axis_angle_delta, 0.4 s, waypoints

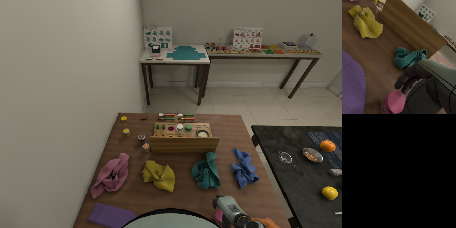R 292 -236 47, -2 0 -100, 99 16 -2, 57, tips 19 18 149, 31 95 150, 8 94 150, -13 49 80. Base. Head 0 44. Camera 112 0 889, 72 0 -70, 0 -100 0

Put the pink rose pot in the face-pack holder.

position: 0.0 0.0 -0.1; rotation: -0.85 -0.47 0.24 0.1; gripper: 5.3; thumb: 0.0 0.3 0.0; index: 0.0 -0.4 0.0; middle: 0.0 -0.3 0.0; ring: 0.0 0.0 0.0
base: 0.0 0.0 0.0
